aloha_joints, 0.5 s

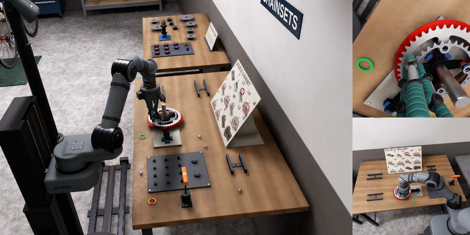R joints 0 -65 38 83 -18 68 -127, 396 387 55, 0 1 -100, 11 99 1, 12. Torso joints 722. Base. Camera 449 -1100 1070, 4 82 -57, 100 -8 -5
[0.003, -1.138, 0.671, 1.449, -0.322, 1.185, -2.225, 0.09, 0.722, 0.000, 0.000, 0.000]

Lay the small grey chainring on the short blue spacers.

[0.004, -1.139, 0.678, 1.450, -0.319, 1.177, -2.222, 0.00, 0.722, 0.000, 0.000, 0.000]
